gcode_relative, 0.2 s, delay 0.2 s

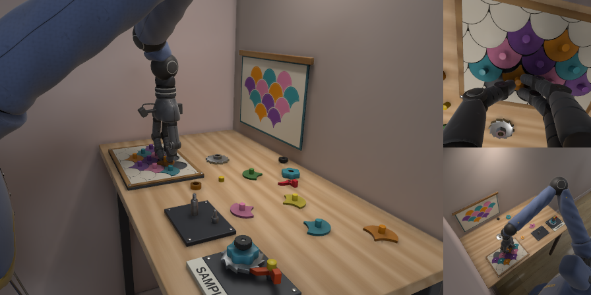R 598 57 38, 1 1 -100, -3 100 1, 6, tips 0 -14 176, 15 15 178, -15 13 177. Base. Camera 224 -878 395, 49 81 -32, 86 -51 2

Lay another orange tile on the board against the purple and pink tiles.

G91 G1 X-2.4 Y0.7 Z-1.2 A0.1 B0.2 C0.8 S2.5
